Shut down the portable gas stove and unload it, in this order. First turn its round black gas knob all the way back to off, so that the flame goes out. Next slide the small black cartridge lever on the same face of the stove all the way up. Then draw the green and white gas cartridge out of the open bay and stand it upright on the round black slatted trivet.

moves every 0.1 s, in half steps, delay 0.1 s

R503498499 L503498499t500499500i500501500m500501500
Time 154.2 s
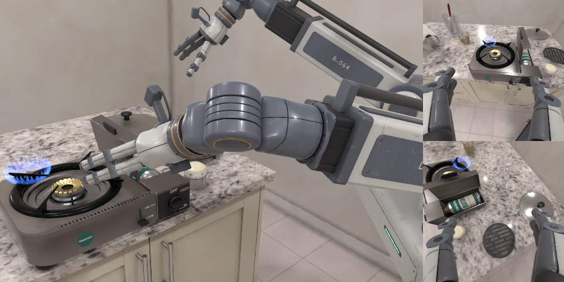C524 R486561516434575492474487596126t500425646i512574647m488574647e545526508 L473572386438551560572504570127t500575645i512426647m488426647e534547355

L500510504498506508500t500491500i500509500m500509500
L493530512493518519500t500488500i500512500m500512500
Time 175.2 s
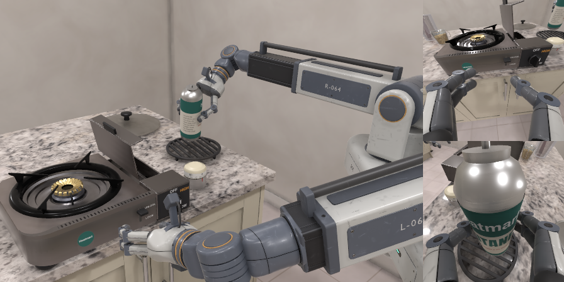C524 R490604530446557438419485557058t500463645i512536646m488538646e540568549 L475615396443535574582513556060t500539646i512462646m488462647e533587356

R508514509467524497500
R507514504473518498500
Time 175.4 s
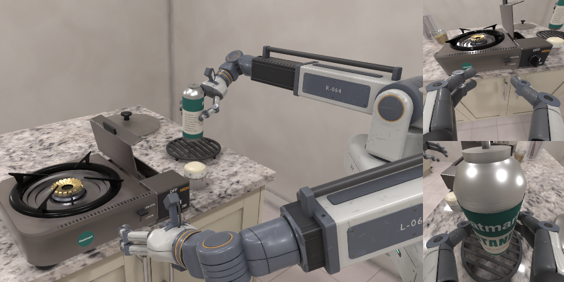C524 R491605532442550436424493564058t500463645i512536646m488538646e543572551 L475615396443535574582513556060t500539646i512462646m488462647e533587356

hold
R503498499497502501500
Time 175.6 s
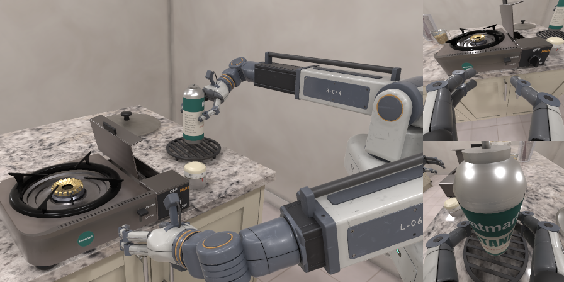C524 R491606533437544436429501570058t500463645i512536646m488538646e545577552 L475615396443535574582513556060t500539646i512462646m488462647e533587356

hold
hold
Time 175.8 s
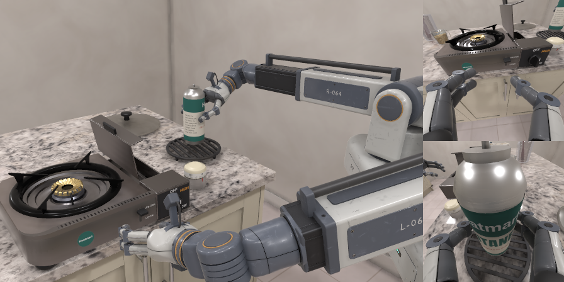C524 R491607533436543436429502571058t500463645i512536646m488538646e546577552 L475615396443535574582513556060t500539646i512462646m488462647e533587356

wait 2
R502496497
hold
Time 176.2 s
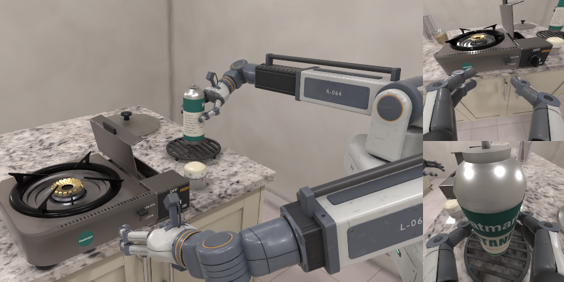C524 R491607533437543436429501571058t500463645i512536646m488538646e546577552 L475615396443535574582513556060t500539646i512462646m488462647e533587356

hold
R501496498
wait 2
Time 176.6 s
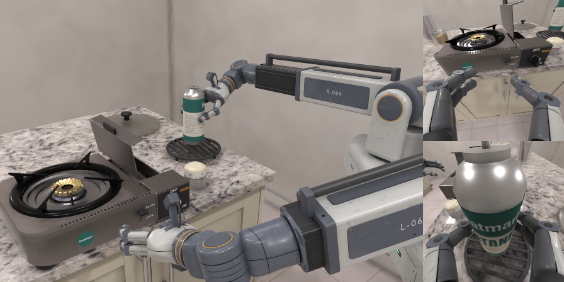C524 R491607532437543436429501571058t500463645i512536646m488538646e546577552 L475615396443535574582513556060t500539646i512462646m488462647e533587356

R501508498
R500520500
